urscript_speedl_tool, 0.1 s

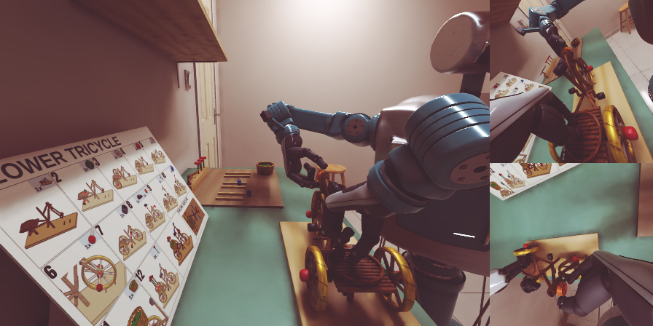R 169 161 503, 55 12 -82, -17 98 3, 16, tips 15 25 124, 16 69 126, 7 43 72. L 156 230 310, -1 100 0, 49 1 -87, 0, tips 15 -38 124, 16 -58 125, 6 -44 74. Base. Camera 1121, 0 25 97, 100 1 0

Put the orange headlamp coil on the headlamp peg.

speedl(in_tool([-0.011, -0.007, -0.022, 0.00, 0.00, 0.00]), a=5) # right
rq_move(212) # right
set_thumb([0.000, 0.000, 0.000]) # right
set_index([0.000, 0.000, 0.000]) # right
set_middle([0.000, 0.000, 0.000]) # right
speedl(in_tool([0.000, 0.000, 0.000, 0.00, 0.00, 0.00]), a=5) # left
rq_move(251) # left
set_thumb([0.000, 0.000, 0.000]) # left
set_index([-0.001, 0.010, 0.012]) # left
set_middle([0.000, 0.000, 0.000]) # left
set_base([0.000, 0.000, 0.00])
